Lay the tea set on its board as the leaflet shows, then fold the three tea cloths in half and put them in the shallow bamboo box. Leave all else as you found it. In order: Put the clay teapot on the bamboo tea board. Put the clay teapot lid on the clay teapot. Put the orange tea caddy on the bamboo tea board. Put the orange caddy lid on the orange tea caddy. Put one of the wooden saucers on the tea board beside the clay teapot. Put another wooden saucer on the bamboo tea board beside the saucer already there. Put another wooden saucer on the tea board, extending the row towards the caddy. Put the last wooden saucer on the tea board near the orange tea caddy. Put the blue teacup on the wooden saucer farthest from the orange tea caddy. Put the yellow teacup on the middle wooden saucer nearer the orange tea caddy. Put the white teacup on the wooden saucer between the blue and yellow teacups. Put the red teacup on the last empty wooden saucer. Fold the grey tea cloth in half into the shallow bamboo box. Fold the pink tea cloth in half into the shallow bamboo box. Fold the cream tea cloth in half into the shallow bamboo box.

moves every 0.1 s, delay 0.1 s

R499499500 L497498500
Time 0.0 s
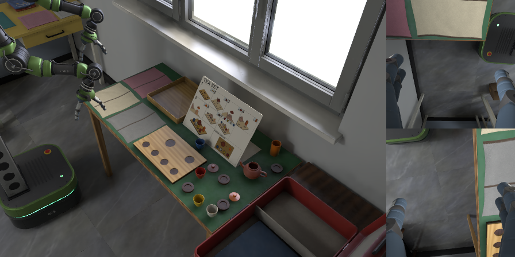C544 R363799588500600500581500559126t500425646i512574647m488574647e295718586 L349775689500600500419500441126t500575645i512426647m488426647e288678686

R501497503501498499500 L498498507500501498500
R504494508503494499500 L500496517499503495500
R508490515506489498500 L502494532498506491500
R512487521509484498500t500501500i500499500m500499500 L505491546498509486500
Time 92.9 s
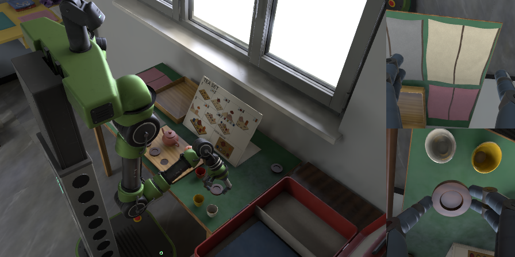C544 R518812480500600499408501539050t500467645i512533646m488534647e435780435 L366782646500600500435500576126t500575645i512426647m488426647e383778565

R451501535501486500500
R450502535500486501500
R450501535500486501500
R450502535501486501500
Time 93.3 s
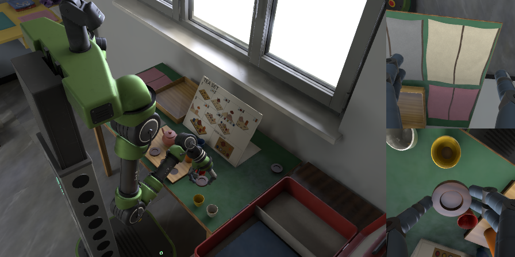C544 R502813491501600499403501524050t500467645i512533646m488534647e437779427 L366782646500600500435500576126t500575645i512426647m488426647e383778565

R451502535501486501500
R451503536501486501500
R453504538501488501500
R455505541501489501500
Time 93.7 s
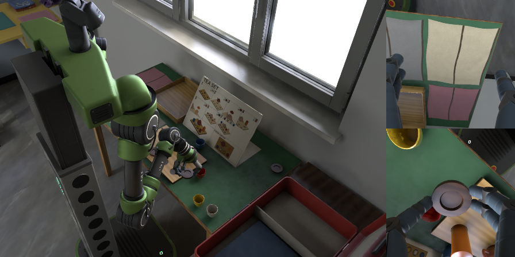C544 R486813503501600499400501508050t500467645i512533646m488534647e445780425 L366782646500600500435500576126t500575645i512426647m488426647e383778565

R459506544501491501500
R461508546500492501500
R462509547500493501500
R463510546500493501500
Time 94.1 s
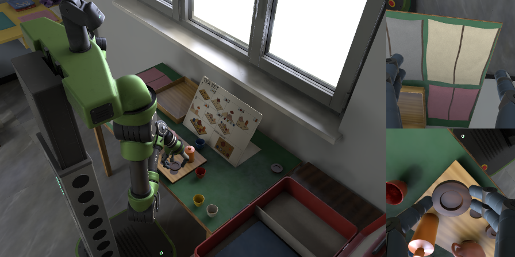C544 R472816517500600499400500498050t500467645i512533646m488534647e450782435 L366782646500600500435500576126t500575645i512426647m488426647e384778565

R466515543501493501500
R472520538501494500500
R482522526
R491520514
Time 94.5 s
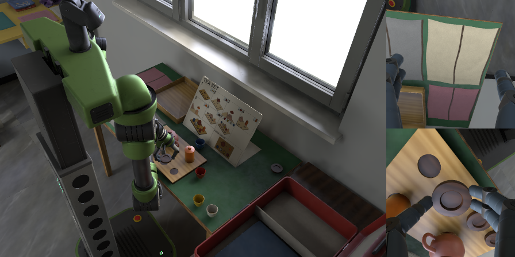C544 R461821531500600499400500491050t500467645i512533646m488534647e451783446 L366782646500600500435500576126t500575645i512426647m488426647e384778565

R498513504
hold
hold
hold
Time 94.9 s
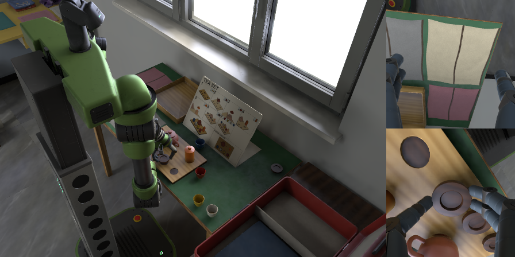C544 R460825533500600500401500490050t500467645i512533646m488534647e451783447 L366782646500600500435500576126t500575645i512426647m488426647e383778565

hold
R500500499
R500502499500500501500
R500504498
R500506498
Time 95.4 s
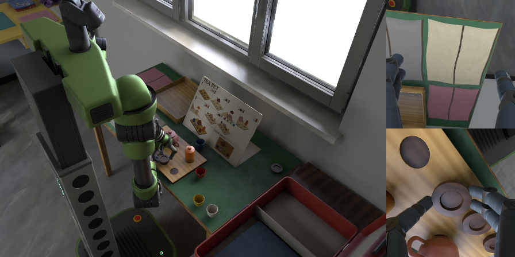C544 R460826533500600500401500490050t500467645i512533646m488534647e451783446 L366782646500600500435500576126t500575645i512426647m488426647e383778565

R500506498
R500505499
R500504499
R500503499
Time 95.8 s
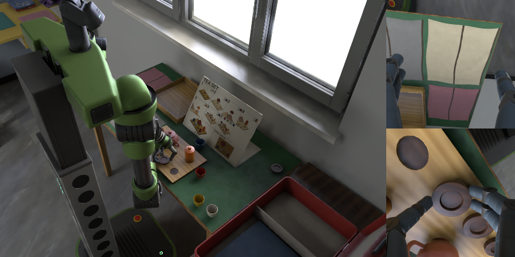C544 R460828533499600500401499490050t500467645i512533646m488534647e451783446 L366782646500600500435500576126t500575645i512426647m488426647e383778565

R500503499
R500504499
R500504499
R500504499
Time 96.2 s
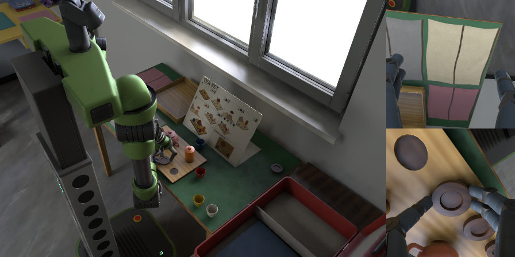C544 R460829533499600500401499490050t500467645i512533646m488534647e451783446 L366782646500600500435500576126t500575645i512426647m488426647e383778565

hold
hold
R500499499
hold
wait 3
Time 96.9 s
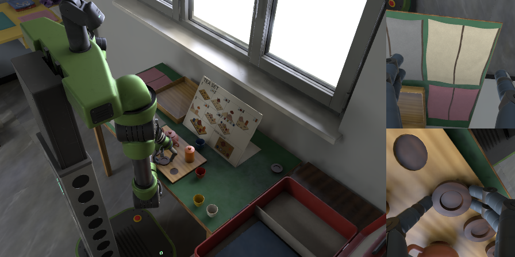C544 R460829533499600500401499490050t500467645i512533646m488534647e451783446 L366782646500600500435500576126t500575645i512426647m488426647e383778565

hold
Rt500505499i500497499m500495499
Rt500501500i500500501m500499500
Rt500499500i500502500m500502500
Rt500497500i500503500m500503500
Rt500496500i500504500m500504500
Rt500492500i500507500m500507500
Rt500492500i500507500m500507500
Rt500494500
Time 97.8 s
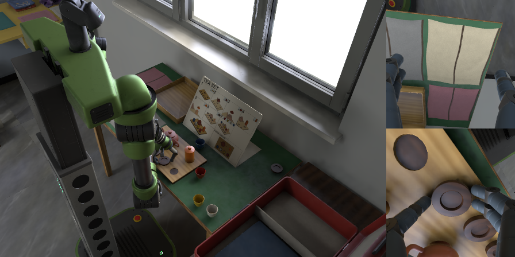C544 R460829533499600500401499490060t500461645i512538647m488539647e451783446 L366782646500600500435500576126t500575645i512426647m488426647e383778565

Ri500503500
hold
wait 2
R499491498
R499481497
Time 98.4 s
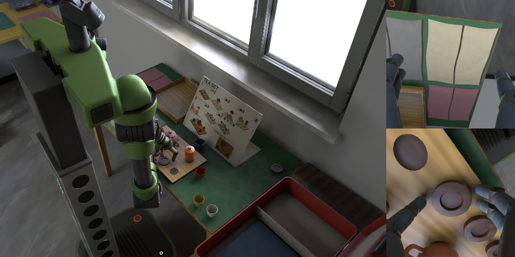C544 R460829533499600500401499490071t500456645i512543647m488544647e451783446 L366782646500600500435500576126t500575645i512426647m488426647e383778565

R501468495
R504460490i500501500
R514463479
R524471466t500499501
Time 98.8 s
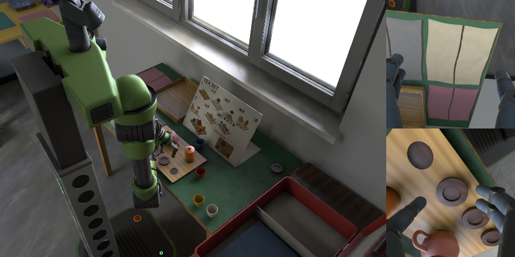C544 R461818531499600500401499490071t500456645i512544647m488544647e451783445 L366782646500600500435500576126t500575645i512426647m488426647e383778565

R534483455500499500500
R539490450t500499500
R541494449
R543496451500500499500i500501500m500501500
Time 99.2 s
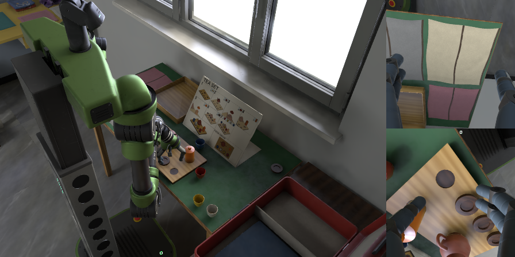C544 R474813516499600500401499489072t500454646i512544647m488544647e449781431 L366782646500600500435500576126t500575645i512426647m488426647e383778565

R549497459
R555498468
R560498480
R563499489
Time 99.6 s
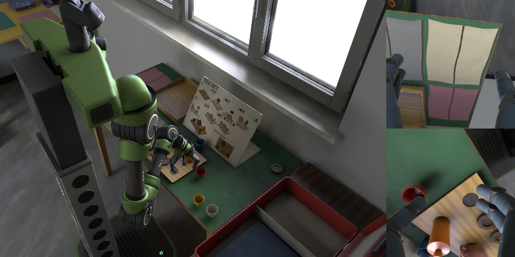C544 R491812505499600500401499489073t500454645i512545647m488545647e441780426 L366782646500600500435500576126t500575645i512426647m488426647e383778565

R566500495
R567500497
R567500498
R567499498
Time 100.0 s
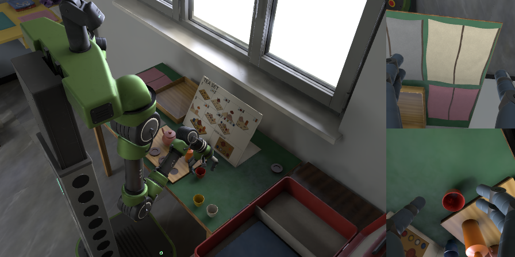C544 R512812504499600500401499489073t500454645i512545647m488545647e443782438 L366782646500600500435500576126t500575645i512426647m488426647e383778565

R567499498
R566499497t500499500
R566499497
R566499497
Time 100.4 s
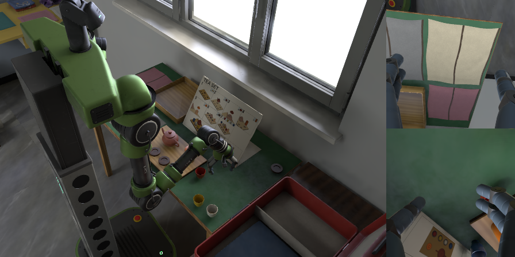C544 R534812504499600500401499489074t500454645i512545647m488545647e453782450 L366782646500600500435500576126t500575645i512426647m488426647e383778565

R566499497
R565499498
R565500502
R564500508
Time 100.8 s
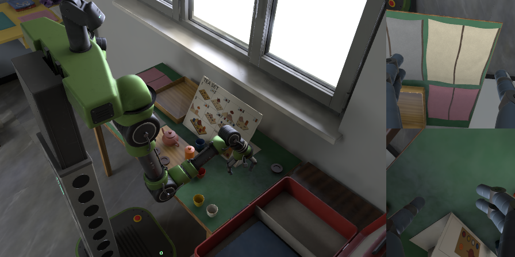C544 R556812504499600500401499489074t500454645i512545647m488545647e468780459 L366782646500600500435500576126t500575645i512426647m488426647e383778565

R562501516
R560502522i500501500m500501500
R559503527
R558503528
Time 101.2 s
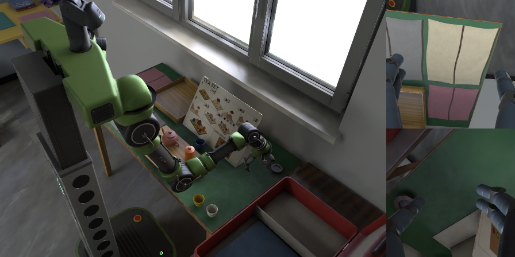C544 R576813511499600500401499489074t500454645i512545647m488545647e485774467 L366782646500600500435500576126t500575645i512426647m488426647e383778565

R556504528
R553506527
R544513523
R534521518
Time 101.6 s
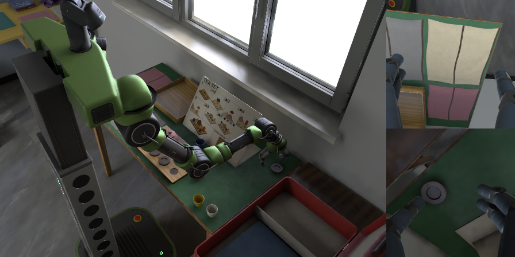C544 R594816520499600500401499489075t500453645i512545647m488545647e501763476 L366782646500600500435500576126t500575645i512426647m488426647e383778565

R521528511501500499500
R510531505
R503532501
R500530500
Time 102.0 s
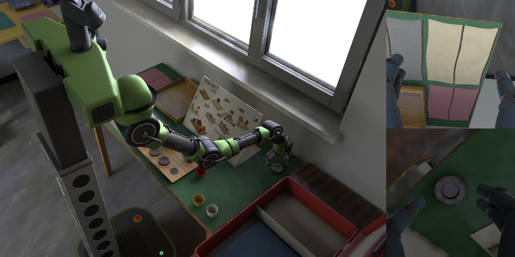C544 R599824523499600500401499489075t500453645i512545647m488545647e507757479 L366782646500600500435500576126t500575645i512426647m488426647e383778565

R499524499
R499516499
R500508499
hold
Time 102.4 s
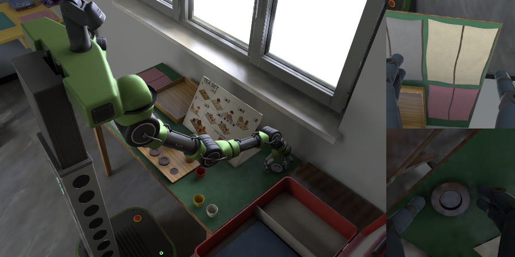C544 R599832523500600500401500489075t500453645i512545647m488545647e508755480 L366782646500600500435500576126t500575645i512426647m488426647e383778565

hold
R499499499
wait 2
Rt500509500i500492500m500492500
Rt500512500i500488500m500488500
Rt500512500i500488500m500488500
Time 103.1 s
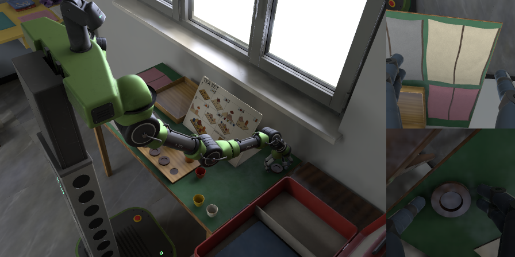C544 R599832523500600500401500489067t500458646i512542647m488542647e508755480 L366782646500600500435500576126t500575645i512426647m488426647e383778565

Rt500511500i500489500m500489500
Rt500503499i500498499m500498499
Rt500506499i500497499m500495499
Rt500510498i500494499m500493499
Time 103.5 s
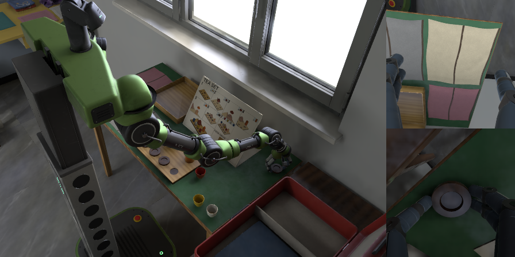C544 R599832523500600500401500489053t500465645i512534647m488535647e508755480 L366782646500600500435500576126t500575645i512426647m488426647e383778565

Ri500494499m500492499
Rt500510498i500492499m500490498
hold
hold
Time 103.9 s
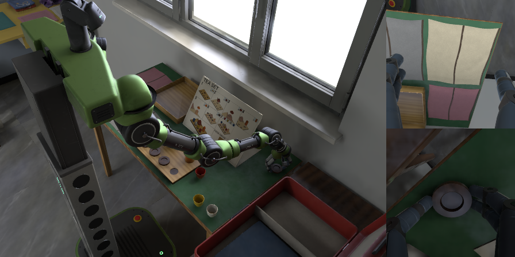C544 R599832523500600500401500489051t500466645i512533646m488535647e508755480 L366782646500600500435500576126t500575645i512426647m488426647e383778565

hold
R499489499
R498477498
R495462497
R489454494
R477457488
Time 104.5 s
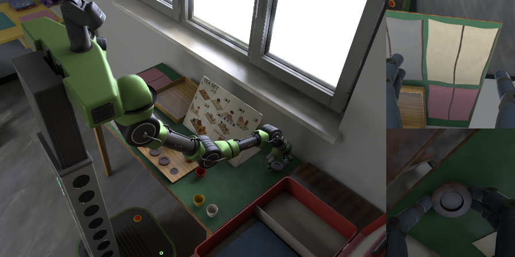C544 R598825523500600500401500489051t500466645i512533646m488535647e505759478 L366782646500600500435500576126t500575645i512426647m488426647e383778565

R464467482499500500500
R454480477
R448489475
R446495474
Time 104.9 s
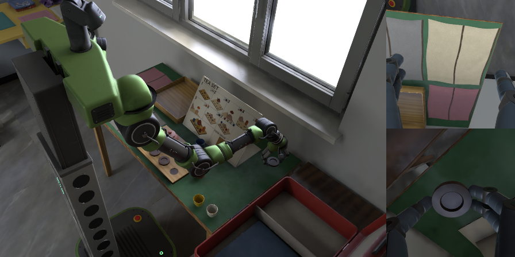C544 R590815519501600500401501489051t500466645i512533647m488535647e497766474 L366782646500600500435500576126t500575645i512426647m488426647e383778565

R446497474
R446498474
R446497475
R444498478
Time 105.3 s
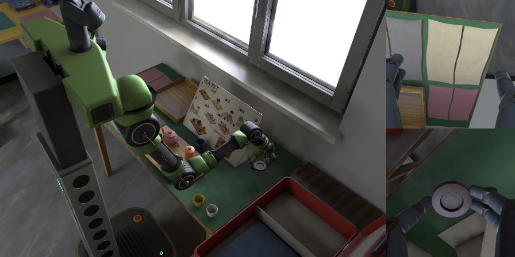C544 R570813509501600500401501489051t500466645i512533646m488535647e477777464 L366782646500600500435500576126t500575645i512426647m488426647e383778565

R443498483
R442499490
R442499496
R441500501
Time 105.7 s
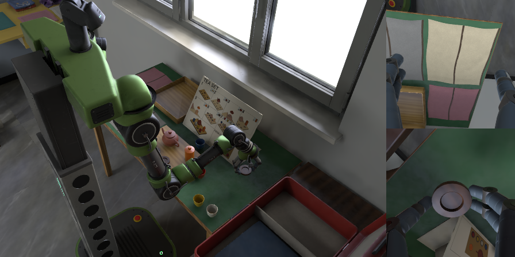C544 R552813504501600500401501489051t500466645i512533646m488535647e463781456 L366782646500600500435500576126t500575645i512426647m488426647e383778565

R441500503
R441501504
R441501505
R441501505
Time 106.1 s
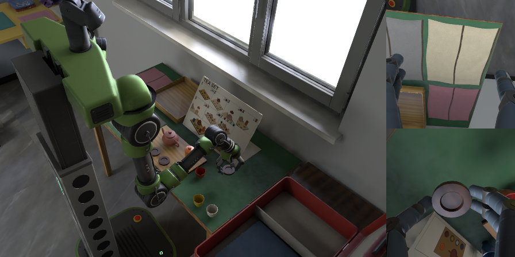C544 R535813505501600500401501489051t500466645i512533647m488535647e453782450 L366782646500600500435500576126t500575645i512426647m488426647e383778565

R441500505
R441500504
R441500504
R441501504
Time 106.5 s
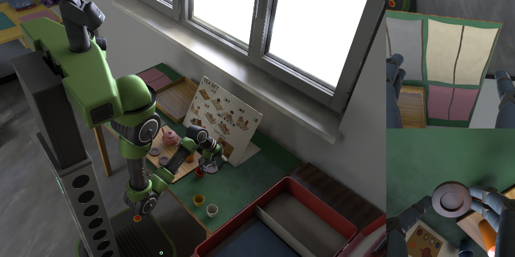C544 R513813506501600499401501489051t500466645i512533646m488535647e443782438 L366782646500600500435500576126t500575645i512426647m488426647e383778565

R441501505
R442502507
R443504510
R445508515
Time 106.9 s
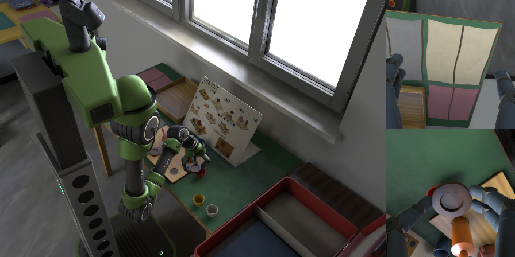C544 R494813508501600499401501489051t500466645i512533647m488535647e443780429 L366782646500600500435500576126t500575645i512426647m488426647e383778565

R448513520
R455520523
R463526522
R476526516
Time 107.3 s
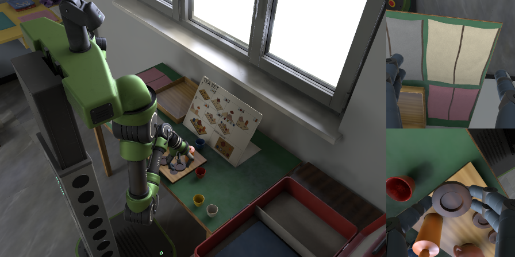C544 R477818514501600499401501489051t500466645i512533647m488535647e449781430 L366782646500600500435500576126t500575645i512426647m488426647e383778565

R488522509
R497514502
hold
hold
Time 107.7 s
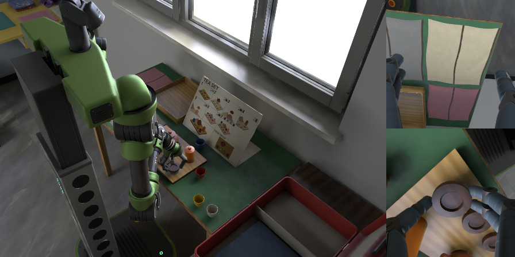C544 R473825518500600499401500489051t500466645i512533647m488535647e449781431 L366782646500600500435500576126t500575645i512426647m488426647e383778565

hold
hold
R499501499501500500500
R500503499
R500505499501501500500
